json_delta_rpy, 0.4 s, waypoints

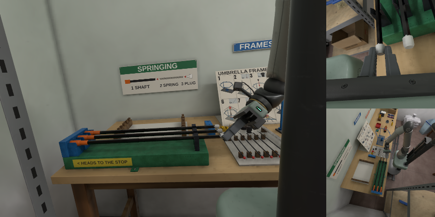R 270 156 77, -29 76 -58, 91 3 -42, 13. Camera -229 264 289, 96 15 -22, 13 -99 -9

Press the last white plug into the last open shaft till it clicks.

{"arm": {"position": {"x": -0.1, "y": 0.3, "z": -1.0}, "rotation": {"roll": -0.3, "pitch": 0.4, "yaw": 0.3}, "grip": 0.22}}
